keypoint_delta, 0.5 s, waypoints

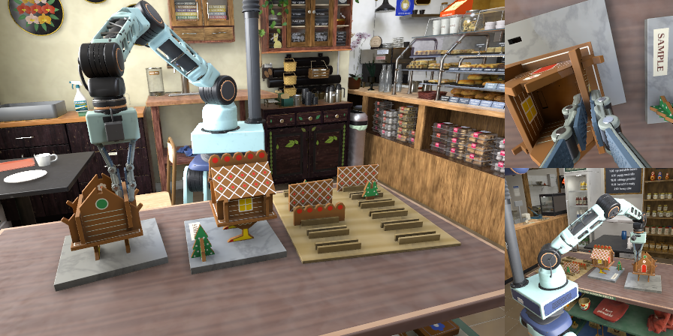R -294 271 680, 0 100 0, 92 0 39, 7. Base. Camera 427, -1 31 95, 100 4 0

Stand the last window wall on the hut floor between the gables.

R499512500506500501498500497 B500501500
